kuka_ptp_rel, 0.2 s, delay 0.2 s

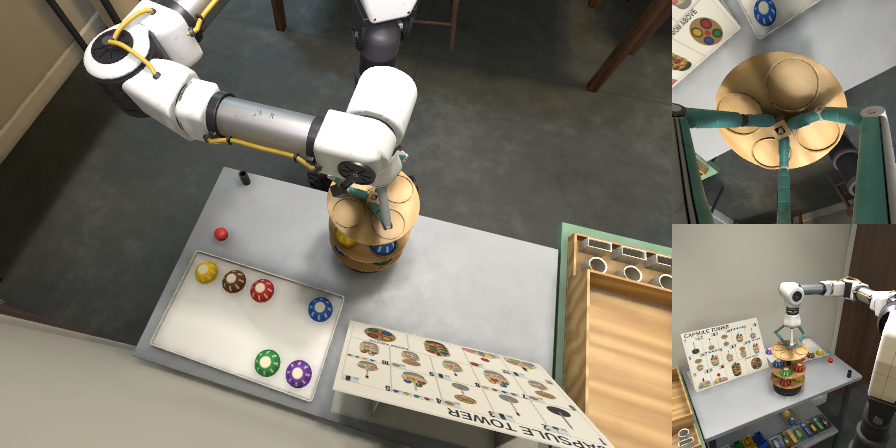R joints 80 53 -80 108 -92 93 56, 448 -175 218, -4 4 -100, -100 3 4, 20, tips 0 -19 167, 10 6 165, -16 9 167. Torso joints 419. Base. Camera 764 -328 879, -40 10 -91, 27 96 -1

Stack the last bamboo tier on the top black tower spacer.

PTP_REL {A1 -1.26, A2 -0.15, A3 -0.47, A4 -0.25, A5 -1.18, A6 -1.18, A7 -0.11}
GRIP(5.0)
